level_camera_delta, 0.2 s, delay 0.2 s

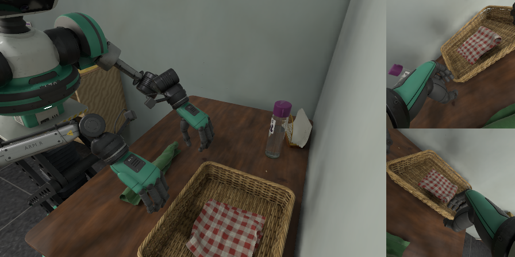R -110 455 382, 4 100 0, 91 -3 -40, 30, tips 15 24 124, 21 69 125, 4 70 125, -12 70 121, -28 72 110. L -1 455 587, 2 100 -2, -85 3 53, 30, tips 15 -24 124, 21 -69 125, 4 -70 125, -13 -69 122, -28 -72 109. Base. Camera 589, -1 55 83, 100 2 0

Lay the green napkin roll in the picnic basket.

R434531573500508503501t500499500i500500500m500500500r500499500l500500500 L445531587503493502500t500500500i500500500m500500500r500500500l500500500 B500500500
